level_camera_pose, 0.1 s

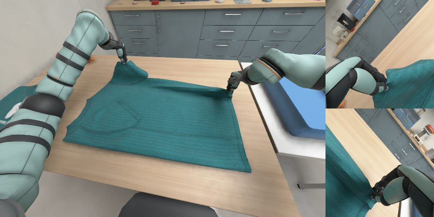R 279 360 354, 0 100 0, 16 0 99, 0, tips 13 29 105, 18 40 105, 4 43 105. L -203 293 505, 0 100 1, -16 1 -99, 0, tips 13 -30 105, 18 -41 105, 5 -40 105. Base. Head 9 36. Camera 405, -4 81 58, 100 5 0
R570590338500600500516500599000t500500500i500500500m500500500 L449573376500600501484501401000t500500500i500500500m500500500 B500500500 E500500

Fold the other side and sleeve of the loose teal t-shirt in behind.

R570589336500600500516500599000t505532483i497481489m501489493 L448569371500600500484500401000t504466483i496521488m499509494
